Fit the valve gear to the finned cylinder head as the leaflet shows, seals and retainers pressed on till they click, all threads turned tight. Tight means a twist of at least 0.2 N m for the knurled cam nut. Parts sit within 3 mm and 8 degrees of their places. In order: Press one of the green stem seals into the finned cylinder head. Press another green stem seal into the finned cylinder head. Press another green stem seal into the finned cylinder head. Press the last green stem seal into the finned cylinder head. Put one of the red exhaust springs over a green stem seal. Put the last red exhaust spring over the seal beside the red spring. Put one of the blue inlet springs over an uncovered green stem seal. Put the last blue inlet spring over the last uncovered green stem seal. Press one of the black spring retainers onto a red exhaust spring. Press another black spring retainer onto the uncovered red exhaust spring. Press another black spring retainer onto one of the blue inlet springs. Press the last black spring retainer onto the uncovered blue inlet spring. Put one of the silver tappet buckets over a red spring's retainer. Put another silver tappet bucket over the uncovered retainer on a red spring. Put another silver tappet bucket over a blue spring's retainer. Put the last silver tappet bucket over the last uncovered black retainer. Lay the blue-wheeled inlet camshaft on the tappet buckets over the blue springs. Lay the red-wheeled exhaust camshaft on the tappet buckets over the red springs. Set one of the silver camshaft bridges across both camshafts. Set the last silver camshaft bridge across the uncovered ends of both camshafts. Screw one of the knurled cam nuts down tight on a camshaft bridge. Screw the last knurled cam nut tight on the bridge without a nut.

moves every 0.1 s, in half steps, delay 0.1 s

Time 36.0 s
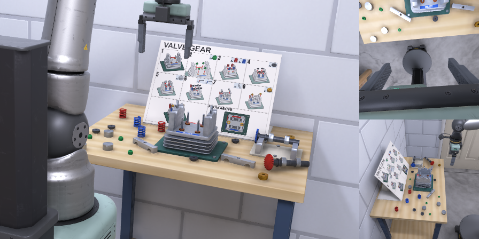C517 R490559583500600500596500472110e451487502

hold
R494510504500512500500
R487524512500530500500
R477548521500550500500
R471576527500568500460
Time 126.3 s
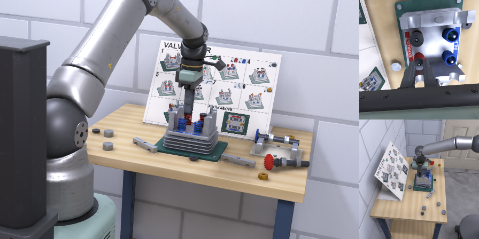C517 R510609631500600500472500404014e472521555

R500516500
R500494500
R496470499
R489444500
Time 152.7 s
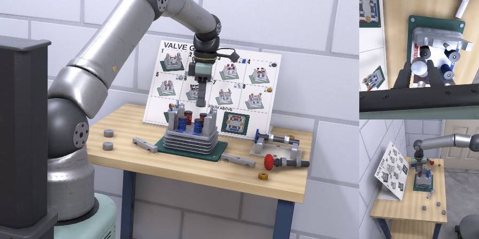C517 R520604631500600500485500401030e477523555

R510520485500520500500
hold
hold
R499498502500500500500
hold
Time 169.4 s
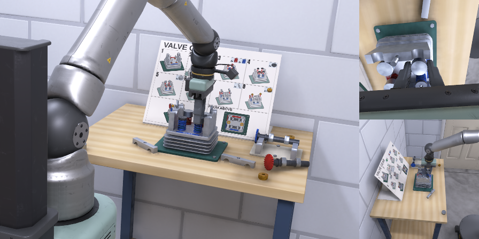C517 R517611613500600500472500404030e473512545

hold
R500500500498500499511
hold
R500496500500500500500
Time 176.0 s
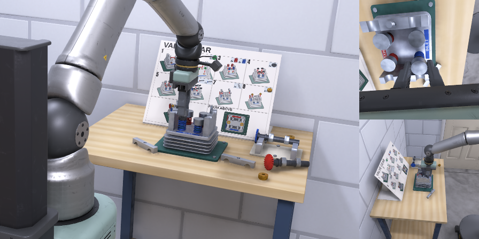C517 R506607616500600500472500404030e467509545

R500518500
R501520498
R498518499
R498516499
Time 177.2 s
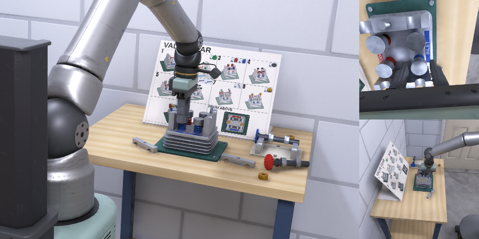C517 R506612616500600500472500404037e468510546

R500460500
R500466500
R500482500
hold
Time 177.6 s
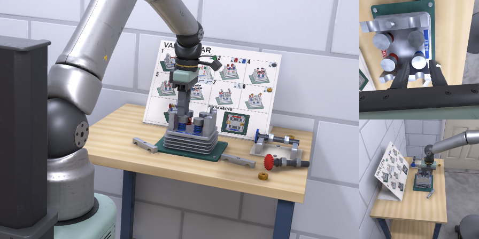C517 R506606616500600500472500404037e467508544

hold
R500500500500500500476
hold
hold
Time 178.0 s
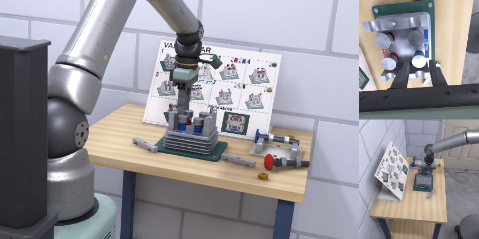C517 R506605616500600500472500404032e467508543

hold
R500502500
R500514500
R500526500
R500522500
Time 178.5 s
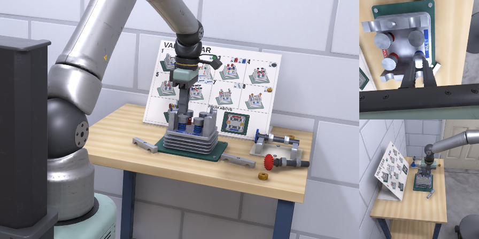C517 R506606616500600500472500404013e468508544

R500510500
hold
hold
R500500500
R500490500
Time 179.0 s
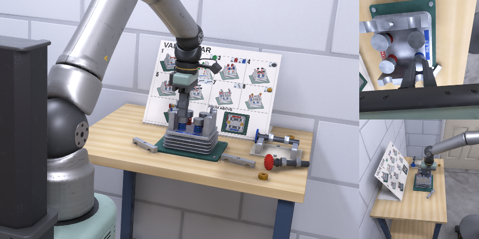C517 R506609616500600500472500404013e468509545

R504468501
R512448502501500498500
R538440508503500497500
R565444514506500496500
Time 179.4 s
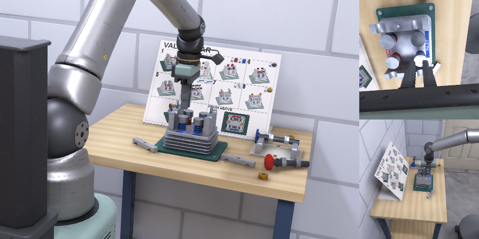C517 R508601616501600501472501404013e467508543

R589466518509500493500
R597492521510500491519
R600510522509502493500
R601522521509502493500
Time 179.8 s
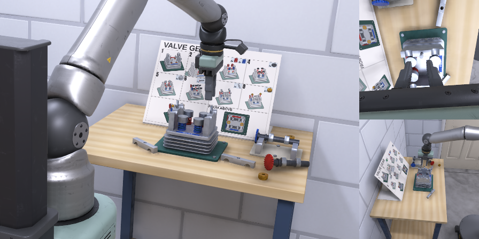C517 R527595621506600507472508404032e474511544

R599530520510500491500
R595534520510500491500
R595538520510500491500
R595542520510502491500
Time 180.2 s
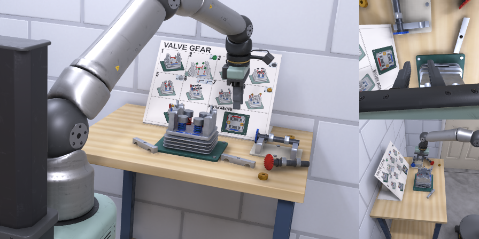C517 R549602625512598514473516405032e485521549

R593544520509502493500
R591546519509500493500
R589552518509500493500
R580552519509500493500
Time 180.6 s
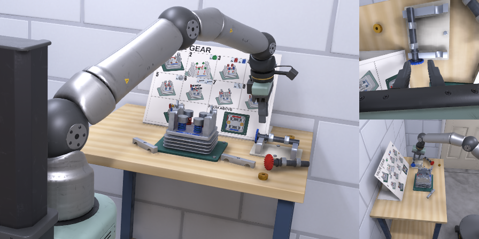C517 R570611629517596520473524407032e497537552

R563548515507500494500
R541538511506500496500
R519520505
R506506502
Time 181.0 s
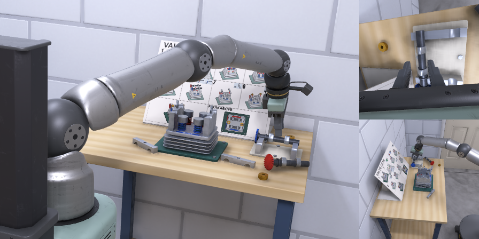C517 R582621632521595524474529408032e506556554

R500498500501500498500
R500500500
hold
R500504500
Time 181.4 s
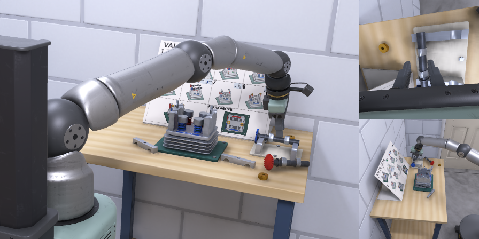C517 R582621632521595524474530408032e506556554

R500518500500502500500
R499532502
R499530502
R500518500
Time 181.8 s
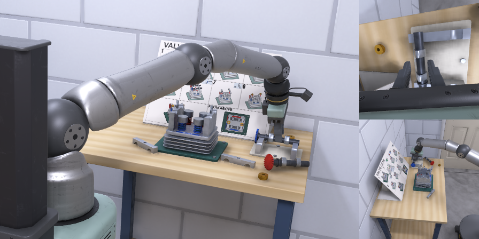C517 R582626632522595524473529408032e506558554

R500508500
R500504500
hold
hold
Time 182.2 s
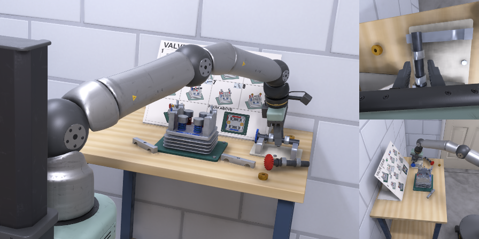C517 R582627632522595524473529408032e506559554

R500500500500500500468
hold
hold
hold
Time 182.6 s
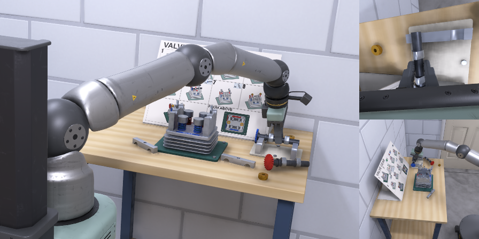C517 R582627632522595524473529408017e506559554

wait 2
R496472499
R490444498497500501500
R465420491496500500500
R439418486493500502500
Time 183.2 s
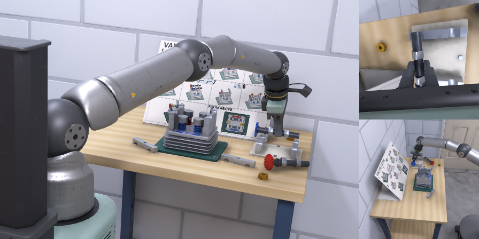C517 R580620631521595523473528408017e505556554

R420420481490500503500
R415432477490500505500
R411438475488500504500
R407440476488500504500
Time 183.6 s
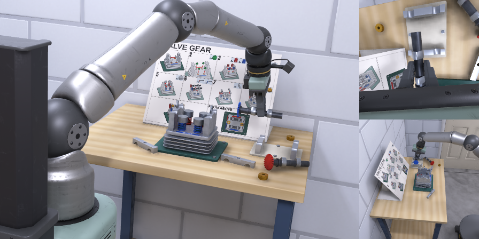C517 R563604627519597516473521406017e494533552

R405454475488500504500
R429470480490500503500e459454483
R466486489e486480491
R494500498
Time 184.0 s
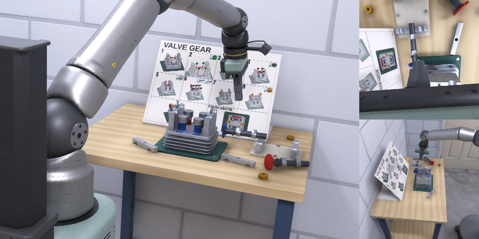C517 R546595623518598510473515405000e481518548

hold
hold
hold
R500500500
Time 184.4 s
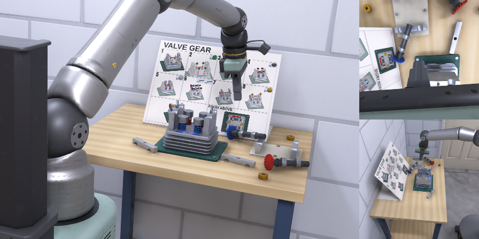C517 R546595623517598509473514405000e481518548

hold
R500500500500500500532
R507506509500508500500
R518514520499518497500
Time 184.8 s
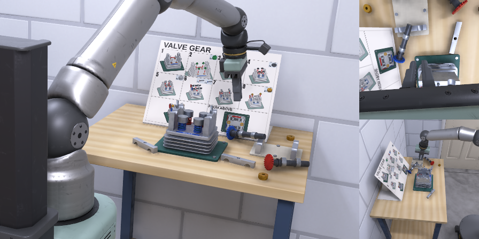C517 R546595623517598509472514405025e481518548

R529540530499530497500
R537566539499540497500
R540582542500542496500
R538584542500540494500
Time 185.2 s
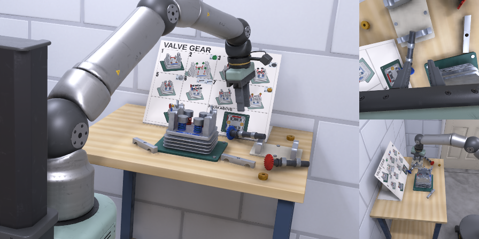C517 R553606630521598503449513415032e485531556

R531572533500534496500
R522558521500522496500
R510534512501510496500
R502510505501504498500
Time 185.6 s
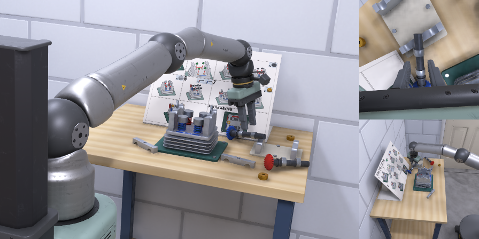C517 R558620636524597498433515428032e490554565

hold
R502498501
hold
hold
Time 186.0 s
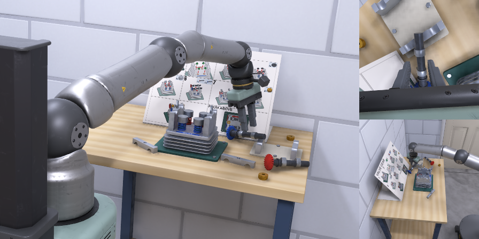C517 R559621637525597498432515428032e491557565

R500512500
R500528500
R500532500
R500522500500498500500
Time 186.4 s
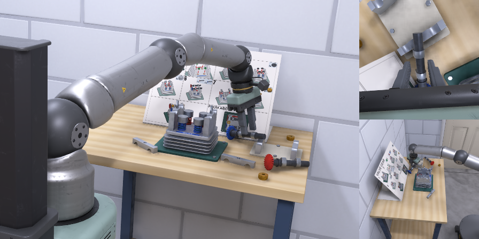C517 R559625636524597498432515428032e491558565

R500512500
hold
hold
R500500500500500500468
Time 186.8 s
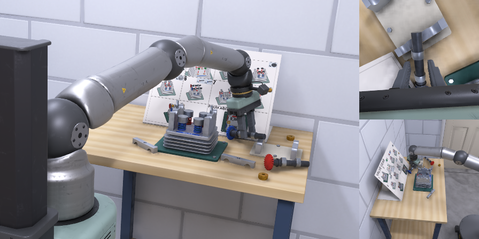C517 R559627637524597498433515428032e491559566

hold
hold
hold
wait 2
R494476498
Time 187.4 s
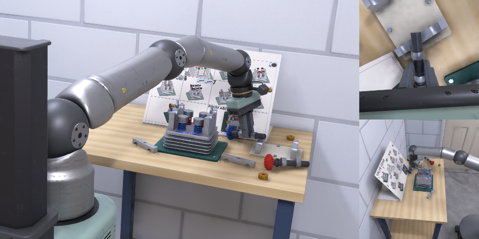C517 R559627637524597498433515428017e491559566

R489448494502496501500
R473422488508490501500
R455412479511486504500
R440412473511482504500
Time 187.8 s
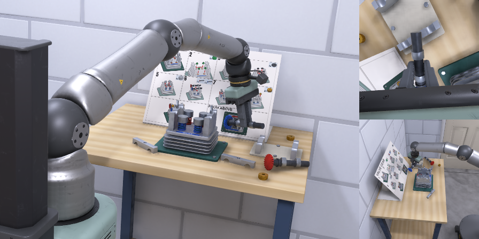C517 R555616634524597502436517425017e487547564

R435420469514480503500
R432428466516478504500
R426432464516476502500
R421440464518474503500
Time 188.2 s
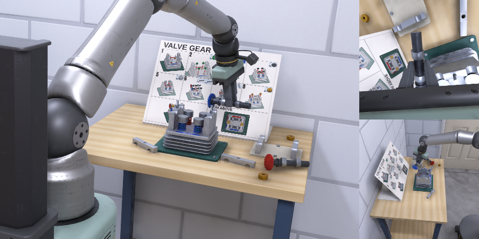C517 R540599628520597517449525418017e477519551

R418448463519474501500
R419460459520474499500
R417478460520474499500
R428516465517478500500
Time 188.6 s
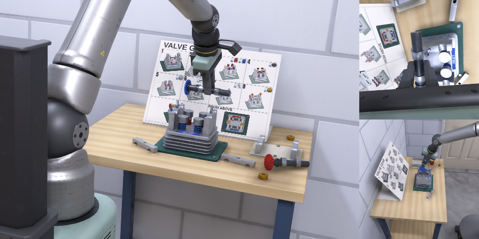C517 R522589619516592535466538414017e468500532

R444550473513484499500
R471560487507490498500
R491550495
R501528498
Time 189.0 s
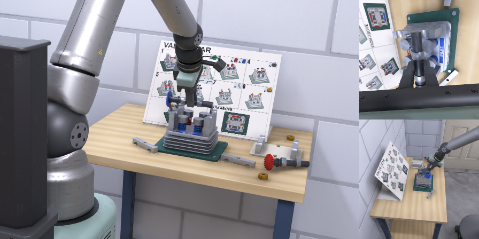C517 R512599615513589544476546414017e466496524

hold
hold
R500498500
hold
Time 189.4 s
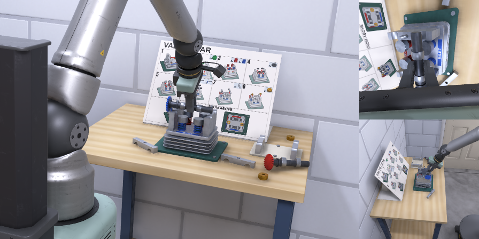C517 R512602615512589544476545414017e467497525

R500502500
R503506499
R501512498
R500514500
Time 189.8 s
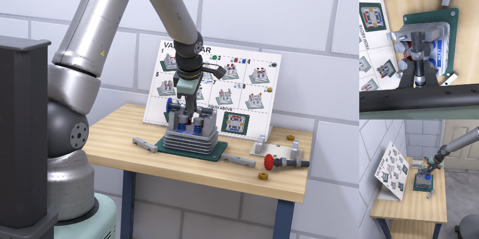C517 R512603615512589544476545414017e468497526

R500514500
R501512498
R501506498
R500500500
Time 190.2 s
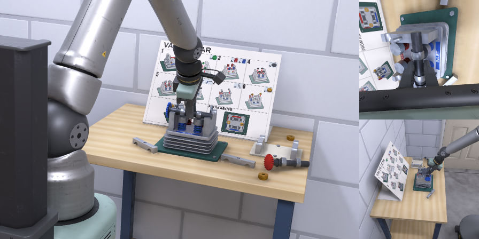C517 R512607615512589544476545414017e469498527

hold
hold
R500502500500500500513
R500500500497500501500
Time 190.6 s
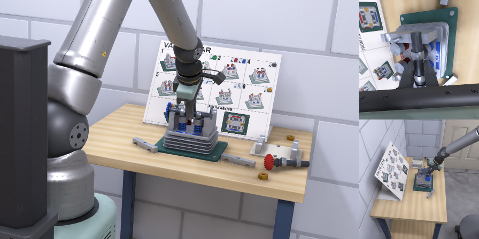C517 R512607615512589544476545414017e469498527

R500502500486500503500
R498502499474500507500
R498502499469500510500
R501500498467500509500
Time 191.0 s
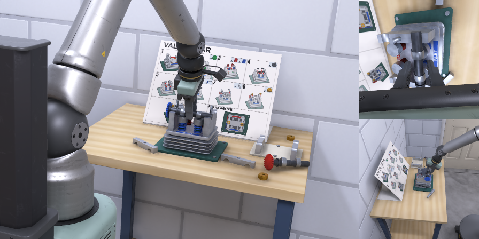C517 R512607615508595532474533409030e468500531

R500500500467500507500
R500500500467500507500
R501500498467500509500
R499500497469500510500
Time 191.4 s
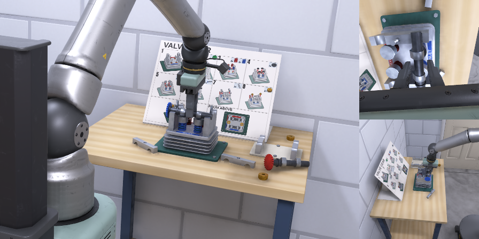C517 R512607614502600507473507404030e468506540

R498502499469500510500
R498500499467500509500
R500502500467500509500
R501500498469500510500
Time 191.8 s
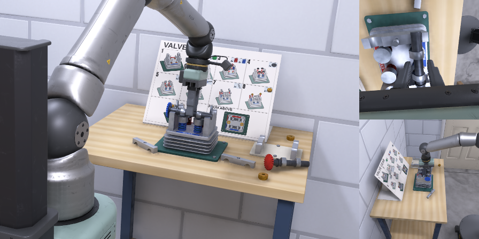C517 R512607614495598482473482405030e471516550

R501500498469500510500
R501500498467500509500
R498502499467500509500
R498502499469500508500
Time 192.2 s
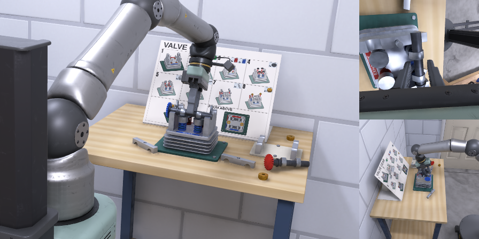C517 R512606614488590459475457413030e475530560

R501500498482500504500
hold
hold
hold
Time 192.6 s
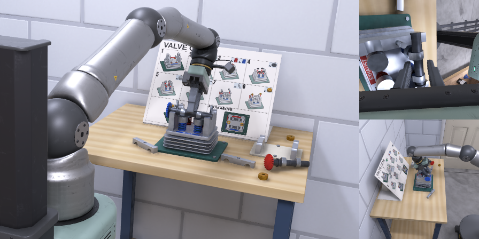C517 R512606614486585449476447418030e477540566

R499500502499500502470
R498500499
R500502500
hold
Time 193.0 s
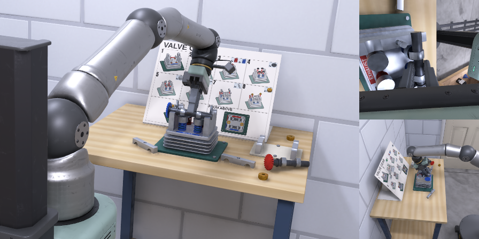C517 R512606614485585449477447419017e478541566

R500502500503500499500
R500502500517500496500
R500502500529500491500
R499502502536500490500e484414451
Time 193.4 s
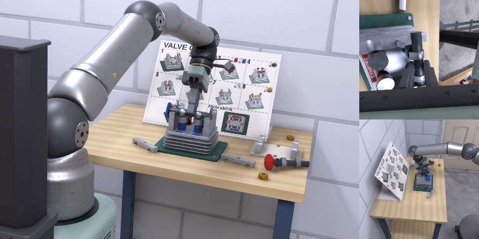C517 R512606614488589456476455414017e477536564

R499502502535500492500
R499502502535500492500
R501502503533500491500
R502502501533500491500
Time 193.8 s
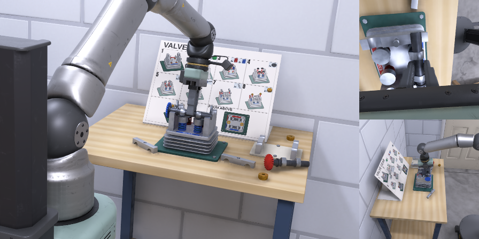C517 R512607614495598482473482405018e473519553

R502500501536500490500
R502500501536500490500
R502500501533500491500
R501500503533500491500
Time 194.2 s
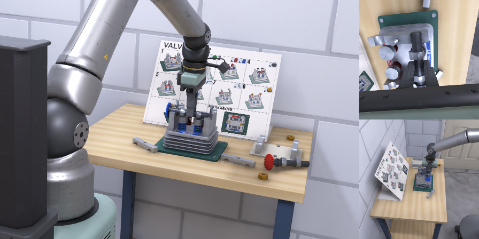C517 R512607614503599510473510404017e469507542

R499500502536500490500
R500500500536500490500
R499500502531500492500
R502500501518500496500
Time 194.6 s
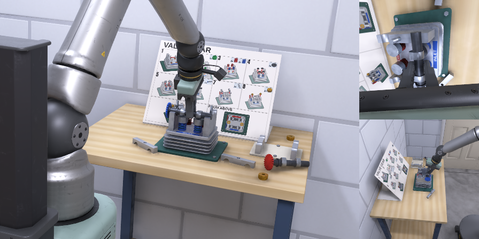C517 R512607615510593536474538411017e468500531

R502500501505500498513
R502500501500500500500
R499500502
hold
